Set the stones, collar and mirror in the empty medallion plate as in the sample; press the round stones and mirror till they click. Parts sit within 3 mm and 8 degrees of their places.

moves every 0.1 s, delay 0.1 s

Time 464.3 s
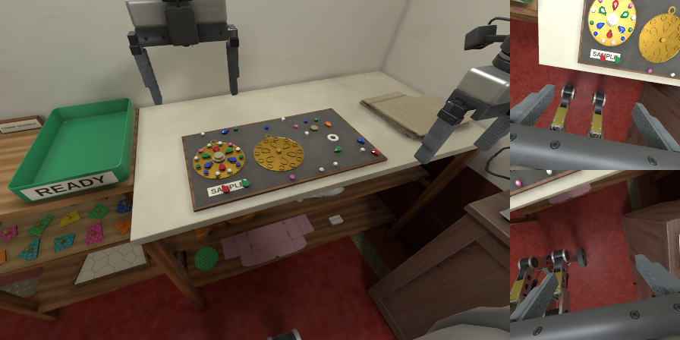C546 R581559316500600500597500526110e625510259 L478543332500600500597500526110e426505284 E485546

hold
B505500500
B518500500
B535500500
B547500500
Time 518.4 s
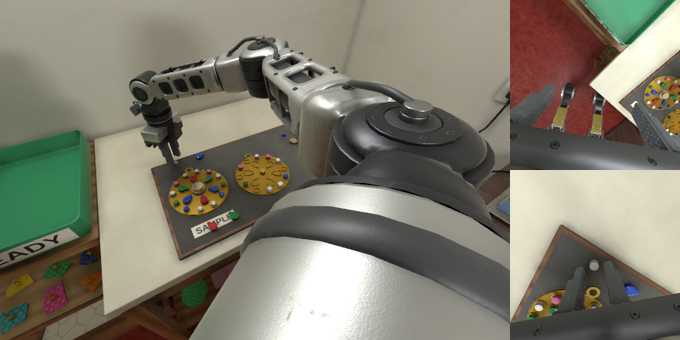C545 R440610371500600500525500597026e506537350 L411544284500600500550500587110e409505214 E440545

hold
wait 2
R500505499
R501510498
R501510498
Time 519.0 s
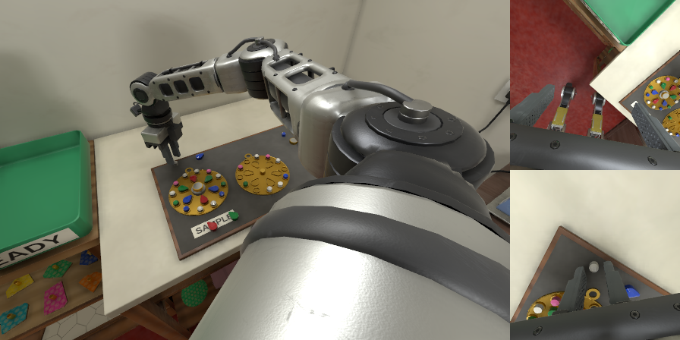C545 R440612371500600500525500597026e506538350 L411544284500600500550500587110e409505214 E440545

R500507500
hold
hold
hold
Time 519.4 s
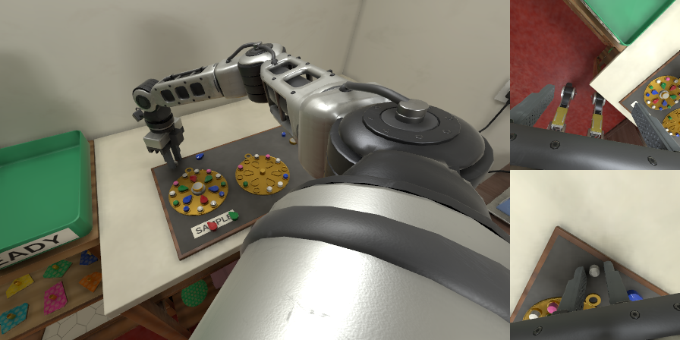C545 R440614371500600500525500597026e506539350 L411544284500600500550500587110e410505214 E440545

R500500499500500500474
hold
R500500500
hold
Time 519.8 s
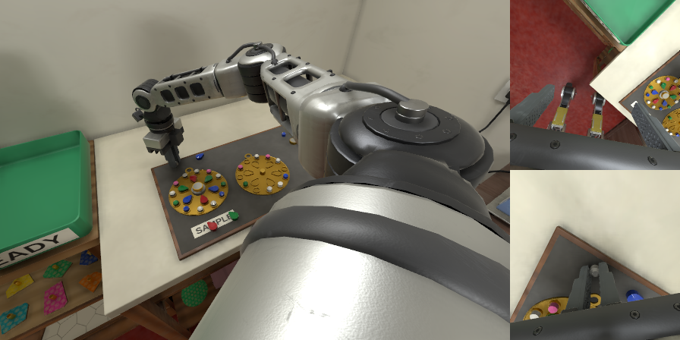C545 R440614370500600500525500597012e506539350 L411544284500600500550500587110e409505214 E440545

hold
hold
R500491500
R502483499
R515478496e521485506
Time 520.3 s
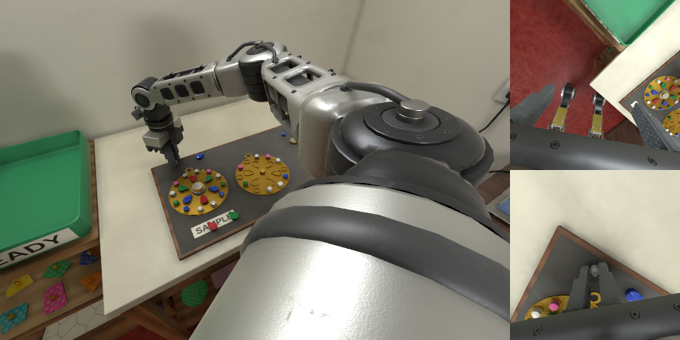C545 R440611370500600500525500597012e507537350 L411544284500600500550500587110e410505214 E440545

R530480492
R542487488
R548496486
R551500486
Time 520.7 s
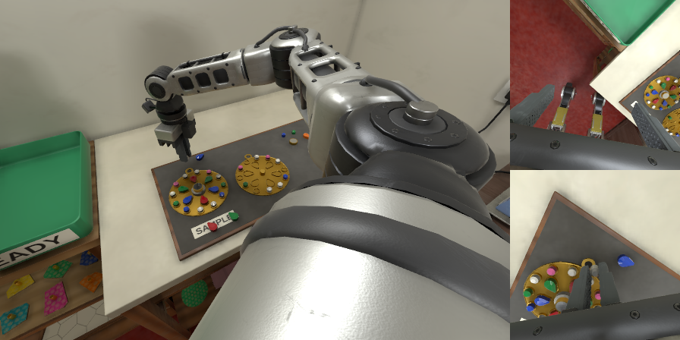C545 R456606366500600501525499597012e525534353 L411544284500600500550500587110e409505214 E440545

R551500485
R551500485
R550501485
R546504486
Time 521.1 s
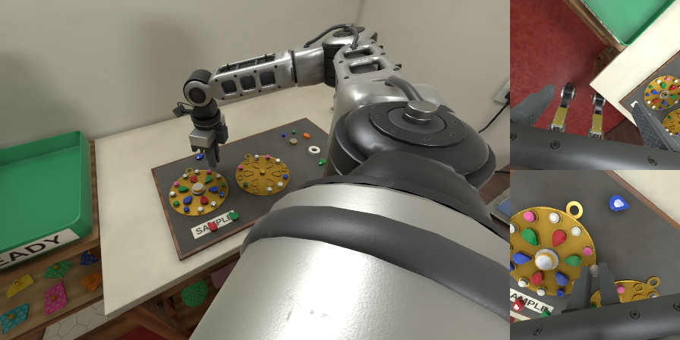C545 R475606361500600501525500597012e542533352 L411544284500600500550500587110e409505214 E440545

R539506489
R526509493
R514510496
R505507498
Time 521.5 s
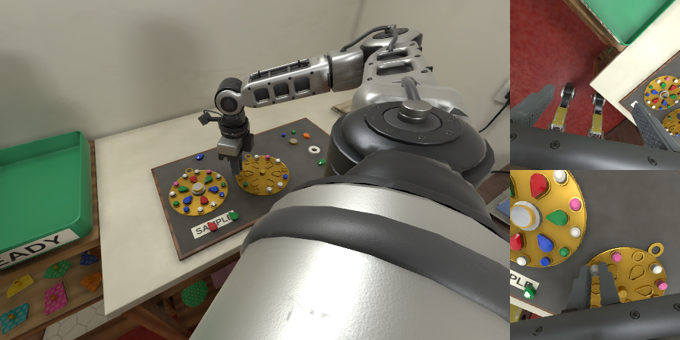C545 R490609356500600500525500597012e558533347 L411544284500600500550500587110e409505214 E440545

hold
hold
hold
R500506501
R500511502
